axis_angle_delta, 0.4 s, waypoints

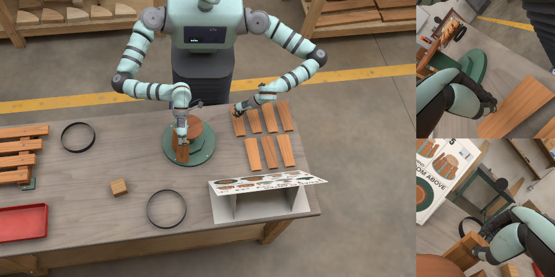R 597 -96 1005, 25 4 -97, 96 -11 25, 10, tips 13 26 104, 18 49 105, 4 48 105. L 398 162 891, 0 -1 -100, -11 99 -1, 0, tips 12 -34 104, 18 -41 105, 3 -45 105. Base. Camera 1271 -78 2381, -45 5 -89, 3 100 4

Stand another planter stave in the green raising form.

right position: -0.5 0.2 -0.3; rotation: 0.62 0.51 -0.60 2.5; gripper: 0.0; thumb: 0.1 1.5 -0.6; index: -0.1 -1.0 -0.4; middle: -0.1 -0.5 -0.2
left position: 0.0 0.0 0.0; gripper: 1.8; thumb: 0.0 1.6 0.2; index: 0.2 -1.9 0.3; middle: 0.0 -1.7 0.2
base: 0.0 0.0 0.0
